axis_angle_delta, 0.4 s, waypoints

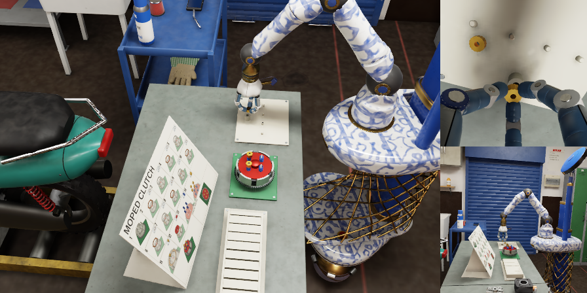R 464 -165 63, 0 0 -100, 45 89 0, 14, tips 0 -16 146, 13 7 146, -13 7 146. Base. Camera 735 972 1212, -9 -64 -76, -99 15 -1

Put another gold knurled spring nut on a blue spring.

position: 0.2 9.0 2.2; rotation: 0.01 0.00 1.00 49.9; gripper: 0.0; thumb: 0.0 0.9 -0.4; index: -1.3 -0.7 -0.7; middle: 1.3 -0.7 -0.7
base: 0.0 0.0 0.0
